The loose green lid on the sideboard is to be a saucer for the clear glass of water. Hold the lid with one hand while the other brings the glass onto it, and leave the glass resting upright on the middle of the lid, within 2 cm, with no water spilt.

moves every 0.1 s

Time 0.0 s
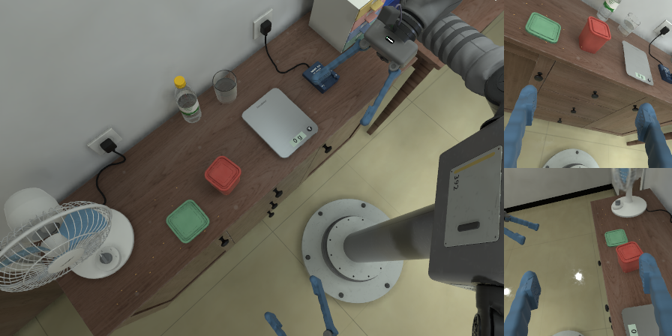C573 R546653334439552441433505574124e617681419 L522699235467555577572462558124e608702147

hold
R498502502 L498501502
R495505505501502500500 L494503504499500501500
R488511512501504499500 L485506509
R481517518502507498500 L476511515497499502500
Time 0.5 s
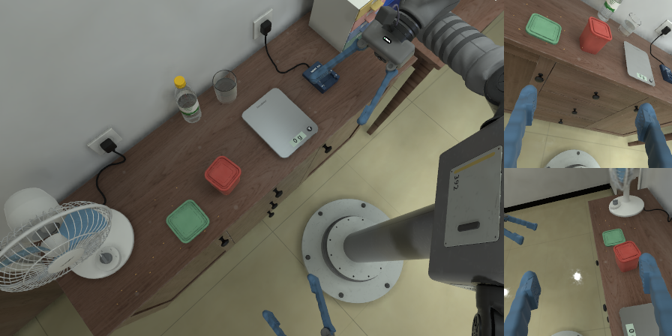C573 R545654335438553442434505575124e618681419 L521700236466555576572463558124e605702147

R473525526503510497500 L466515522496499503500
R467532533504513497500 L458519527495499504500
R464537537504515496500 L452521531494499505500e447501512
R463540539505517495500 L450523532493499505500e445505520
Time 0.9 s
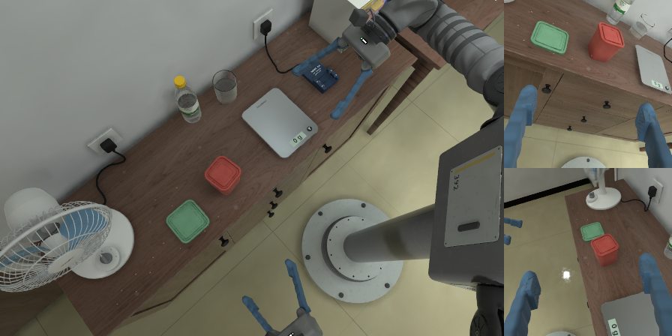C573 R533664346433557453445504584124e622682420 L507706245464558573573469561124e590701148

R463541540505518494500 L449523533492499505500e446509526
R463542540505520494497 L449524533492499505500
R464543539505521494500 L449525533492499506500
R465543538504521494494e488508494 L450525533492499506500
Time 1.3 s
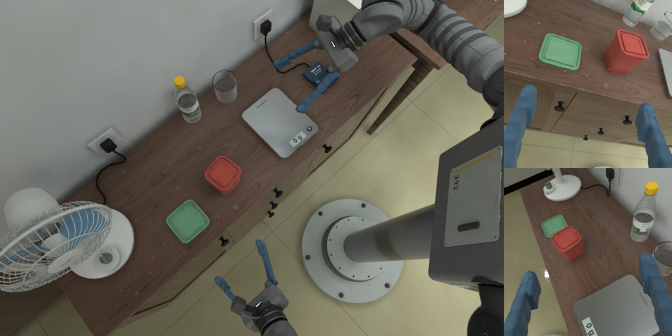C573 R521679359429565472465503594121e622683419 L490715257460562567574479564124e572704159

R466542537504521493500 L451526533491499505500
R467542536503522493500 L451527534491499505500
R468542534503522493500e481502494 L452529533491499504500
R469542532502522494495e482494498 L453530533491499504500
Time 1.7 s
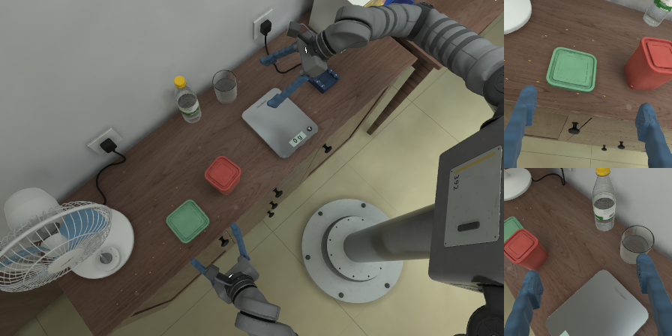C573 R509694372431572492490501599118e617686417 L473724268456567560575490566124e558707173

R469541532501522495500e482487500 L458530530492499504500
R470541532501523496500e481483501 L463528527493499504500
R470541531500523498500e479474503 L473523521495499503500
R469541529500522499500e476464505 L481517515496500502500
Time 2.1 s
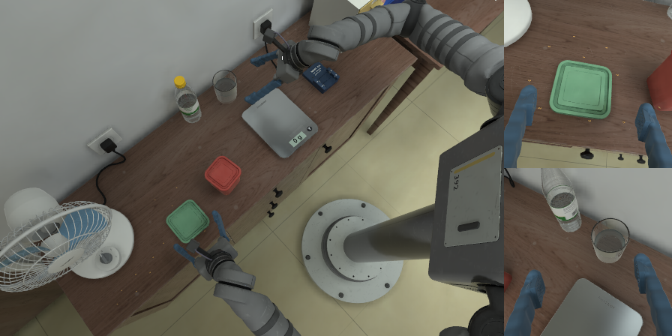C573 R498709383436576510516500599113e610680417 L459734278453570554575498567124e549708187

R471539528500521500500e473460503 L490510509
R474535525500519501497e472464499
R480527520500515501500e475474496
R485519514500510501500e481483495 L500500500
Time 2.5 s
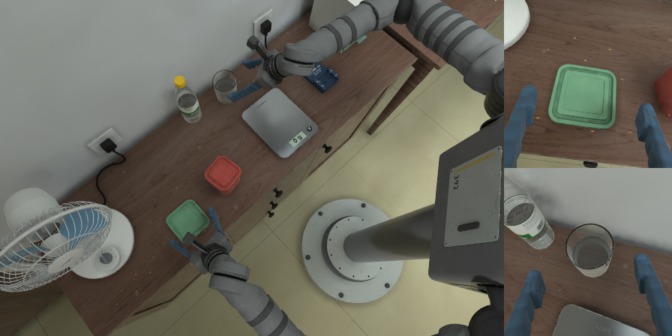C573 R490720390439576524537500593113e601669417 L457737280453571553575500566124e547708190

R491511508500506500500e488491496
hold
hold
hold
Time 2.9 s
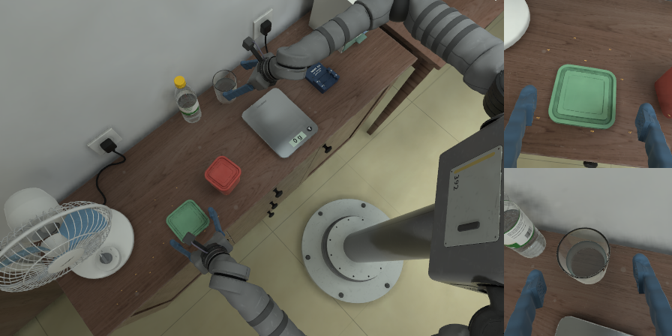C573 R487724393441576528543500590110e598666416 L457737280453570553575500566124e548709190

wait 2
R497504500 L498504501
R493509501 L496509502
R486519504 L494518504500499500500
R481526506 L492524505
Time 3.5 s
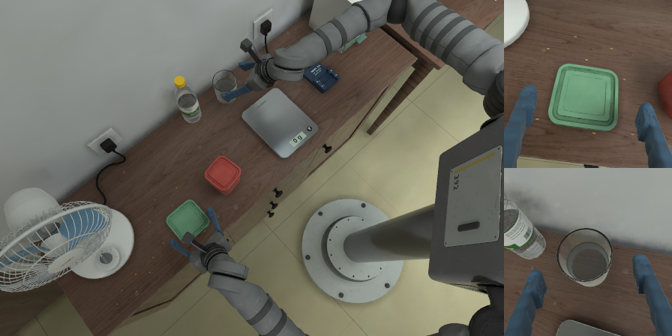C573 R485727394441576528543500590110e596668415 L456739281453571553575500567124e548709191

R478531508 L493526506
R478531508 L494522505
R483525508 L496516504
R488518506 L497511503
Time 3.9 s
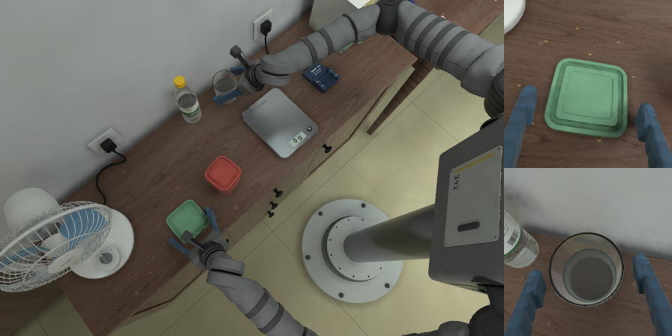C573 R477737397441576528543500590110e592673410 L453747282452571553574500567124e548711195

hold
R498504501
hold
R500500500500500500460 L500501500500500500490
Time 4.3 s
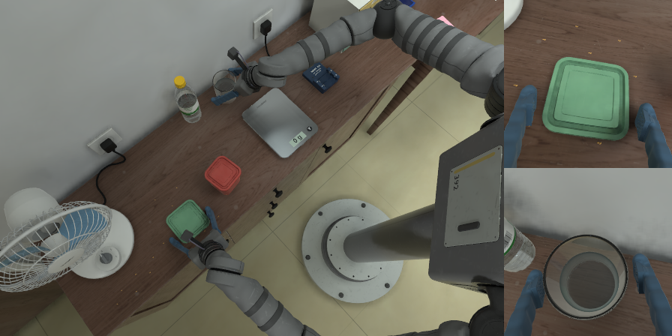C573 R476740397441576528543500590110e591675409 L453748283452570553574500567124e548712196

R500500500500500500460 L500501500500500500474
R500500500500500500460
hold
R500500500500500500460
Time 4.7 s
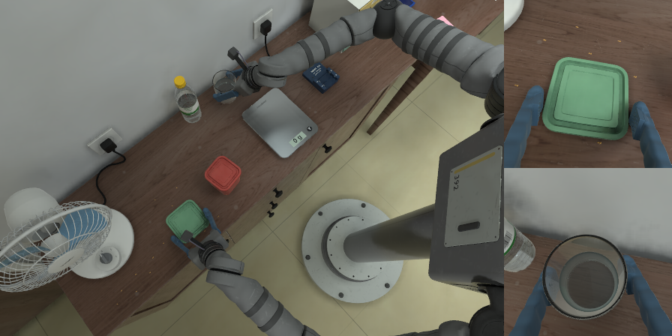C573 R476739397441576528543500590078e591675409 L453748283452570553574500567107e548712196

R499501500500500500476
R499500500
R499496500
R499491499
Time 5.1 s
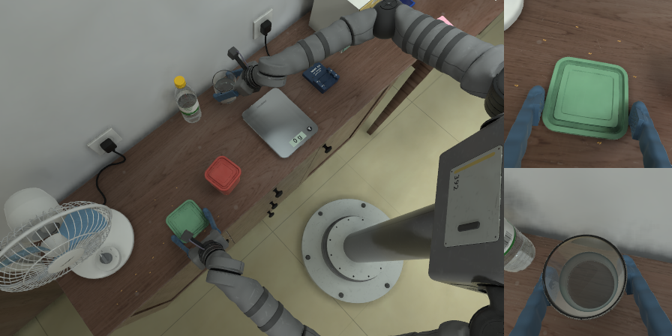C573 R476739397441576528543500590077e591675409 L453748283452570553574500567107e548712196

R499483498
R499477496
R499477496
R498482495
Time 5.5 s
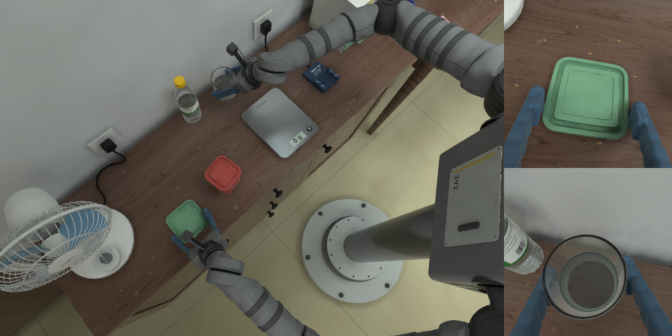C573 R476733396441576528543500590077e590672410 L453748283452570553574500567107e548712196

R499489496
hold
hold
hold
